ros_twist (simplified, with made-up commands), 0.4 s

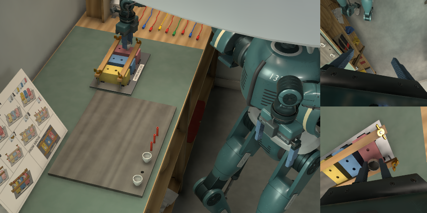R 208 -696 94, 0 -1 -100, -90 -43 0, 31. L 323 263 345, 0 0 -100, 0 100 0, 110. Base. Camera 1153 849 1336, -44 -60 -66, -82 57 4

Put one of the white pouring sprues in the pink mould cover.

right_twist: {linear: {x: 0.000, y: 0.000, z: -0.008}, angular: {x: 0.00, y: 0.00, z: 0.00}}
right_gripper: {position: 0.026}
left_twist: {linear: {x: 0.000, y: 0.000, z: 0.000}, angular: {x: 0.00, y: 0.00, z: 0.00}}
left_gripper: {position: 0.110}
cmd_vel: {linear: {x: 0.000, y: 0.000}, angular: {z: 0.000}}
